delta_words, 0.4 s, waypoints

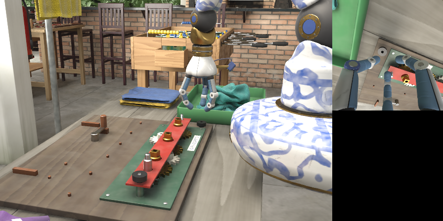R 103 302 1022, -1 100 -1, -38 -1 -93, 41, tips 0 -28 146, 25 14 146, -25 14 146. Base. Camera 397, 0 30 95, 100 0 0

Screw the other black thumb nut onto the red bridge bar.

R right 7 down 35 away 17 ccw 2 close 1t500500500i500500500m500500500 B500500500
